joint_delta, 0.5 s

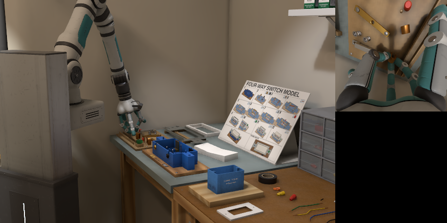R joints -7 29 126 -29 21 -77, 502 10 27, 13 -16 -98, -34 92 -19, 12, tips 0 -14 146, 107 -35 134, 9 13 147, -7 10 146, -104 -34 137. Torso joints 777. Base. Camera -1103 -1153 521, 84 51 -20, 52 -86 -1

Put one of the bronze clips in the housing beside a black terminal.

R520409527567560437488t500505497i493502506m496493496r502497498l503501502 B500500500
